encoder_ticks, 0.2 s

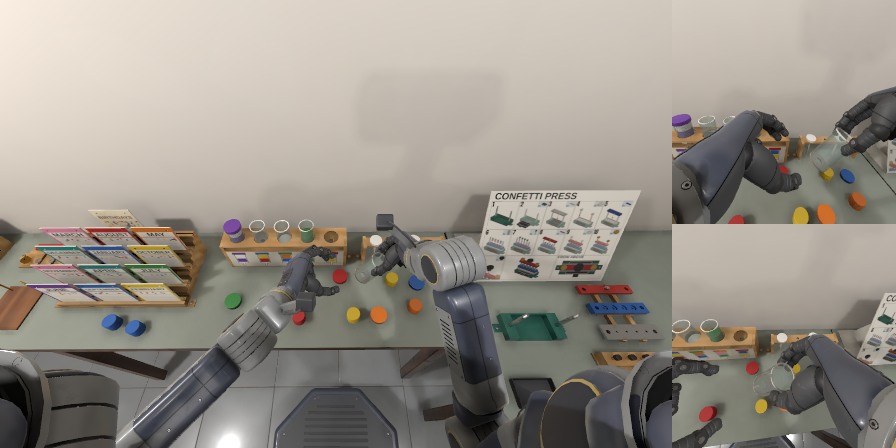R joints 33 6 -48 127 3 -95 52, 405 -98 1065, 2 47 -88, 90 -40 -19, 37, tips 15 19 124, 24 72 126, 6 72 125, -10 42 56, -22 42 51. L joints -67 -27 25 124 -18 -39 83, 386 13 1052, 30 -66 -69, -95 -22 -20, 61, tips 15 -9 124, 24 -84 125, 7 -85 125, -10 -40 66, -21 -39 59. Torso joints 733. Base. Head 0 52. Camera 107 1 1588, 61 0 -79, 0 -100 0
2427,2112,1499,3488,2079,965,2638,37,15,19,124,24,72,126,6,72,125,-10,42,56,-22,42,51,1288,1737,2337,3458,1846,1604,2991,61,15,-9,124,24,-84,125,7,-85,125,-10,-40,66,-21,-39,59,733,0,0,2048,2049,2640

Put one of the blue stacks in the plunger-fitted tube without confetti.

2430,2122,1494,3488,2079,964,2552,23,16,34,122,23,63,124,6,66,123,-11,42,56,-21,41,52,1224,1741,2438,3476,1956,1511,2842,61,15,-9,124,24,-85,125,7,-85,125,-10,-40,66,-21,-40,59,733,0,0,2048,2048,2639
